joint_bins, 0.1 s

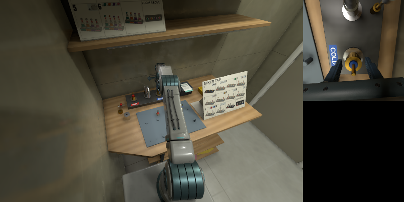R joints 14 70 0 43 1 67 -108, 747 -167 80, 0 0 -100, 100 6 0, 54. Torso joints 609. Base. Head -17 46. Camera 1 127 772, 67 -20 -72, -29 -96 0

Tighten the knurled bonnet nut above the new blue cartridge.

130 129 135 126 121 129 93 125 128 128 128 128 128 128
